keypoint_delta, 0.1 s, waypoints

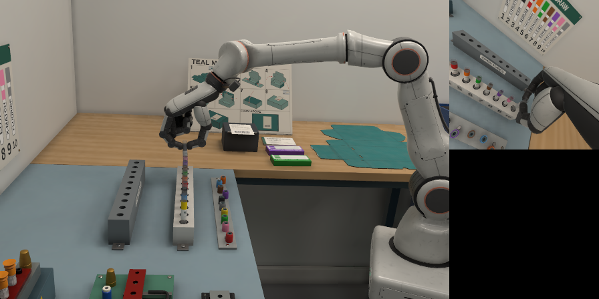R -87 412 1159, 0 100 0, -100 0 -7, 0, tips 25 51 154, 26 80 156, 9 63 89, -14 60 80, -31 59 72. Camera 514, 2 33 94, 100 -6 0

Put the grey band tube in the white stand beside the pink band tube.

R511507500486501500486499500t501507498i501494497m500500500r500500500l501500500
